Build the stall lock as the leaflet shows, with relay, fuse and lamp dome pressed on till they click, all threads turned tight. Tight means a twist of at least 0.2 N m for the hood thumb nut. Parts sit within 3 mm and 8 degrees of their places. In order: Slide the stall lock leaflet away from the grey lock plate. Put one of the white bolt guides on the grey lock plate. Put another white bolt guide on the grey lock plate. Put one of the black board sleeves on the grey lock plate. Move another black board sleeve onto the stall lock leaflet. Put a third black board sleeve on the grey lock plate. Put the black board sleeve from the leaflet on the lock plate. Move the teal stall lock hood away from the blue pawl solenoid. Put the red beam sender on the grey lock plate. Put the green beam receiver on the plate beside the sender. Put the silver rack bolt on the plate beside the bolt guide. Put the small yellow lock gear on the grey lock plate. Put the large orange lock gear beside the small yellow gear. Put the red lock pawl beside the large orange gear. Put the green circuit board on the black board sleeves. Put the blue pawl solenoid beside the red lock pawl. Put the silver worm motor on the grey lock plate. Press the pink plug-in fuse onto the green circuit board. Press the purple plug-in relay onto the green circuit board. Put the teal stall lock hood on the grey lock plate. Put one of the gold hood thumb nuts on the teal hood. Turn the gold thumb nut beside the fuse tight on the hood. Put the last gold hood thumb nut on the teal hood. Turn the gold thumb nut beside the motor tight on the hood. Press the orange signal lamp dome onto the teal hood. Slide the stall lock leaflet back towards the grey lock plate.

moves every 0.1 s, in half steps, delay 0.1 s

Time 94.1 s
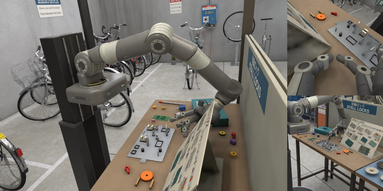C521 R538629453426564478463489592008t500483675i530611668m500514677r470611667e514521463

R473494539507568460500i500510492r500510493
R472494535502570456500t500497500i500507494m500503500r500507495
R474494529498572456500r500504497
R477496524492570458500i500505496m500501500
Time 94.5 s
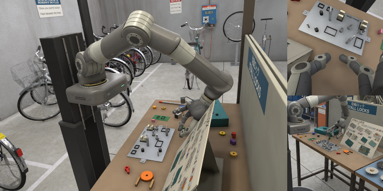C521 R533628462447584513508490599022t500476676i530621660m500521678r470623658e492508441

R483498521488568460500
R485498514484564465500i500504496r500502498e411436491
R490498507482560471500i500501499
R493498504481556474500
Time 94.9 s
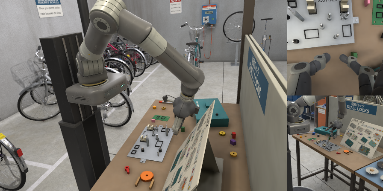C521 R529628466484596521553490584024t500475676i530624657m500522678r470622659e471493435

R497500502480548480500e495430563
R499500498481538486500
R502500496484534489500
R501500494482532490500
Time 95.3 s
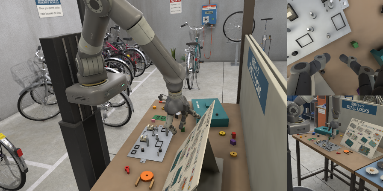C521 R529628466505600508579491561024t500475676i530625657m500522678r470622659e469479447

R500498496482532490500
R502498496481534493500
R503500491480534494500e537482576
R508500487479534497500e534492559
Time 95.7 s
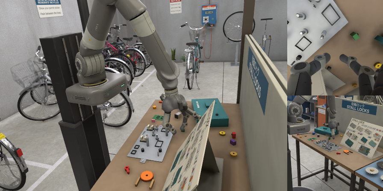C521 R529628465512599493591492540024t500475676i530625657m500522678r470622659e476472464

R507500486479536497500e536498555
R507498486476536496500e539502556
R515500476468550502500e554518553
R526502459458572506500
